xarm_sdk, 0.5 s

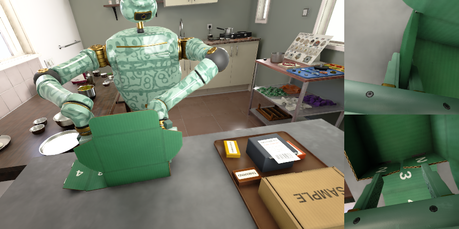R 570 -144 79, -1 11 -99, 100 10 0, 65. L 563 85 27, 58 7 -81, 12 -99 0, 9. Base. Camera 1055 114 509, -87 1 -50, 5 100 -7
right.set_servo_cartesian([569.9, -143.5, 78.6, 180.0, -6.4, 95.7])
right.set_gripper_position(504)
left.set_servo_cartesian([562.9, 84.6, 26.9, -179.9, -35.6, 6.6])
left.set_gripper_position(67)
base.move(0.0, 0.0, 0.0)

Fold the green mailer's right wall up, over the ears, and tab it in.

right.set_servo_cartesian([569.2, -143.9, 64.3, 180.3, -6.1, 95.6])
right.set_gripper_position(509)
left.set_servo_cartesian([564.9, 83.9, 5.8, -180.2, -36.7, 6.3])
left.set_gripper_position(183)
base.move(0.1, 0.0, 0.0)
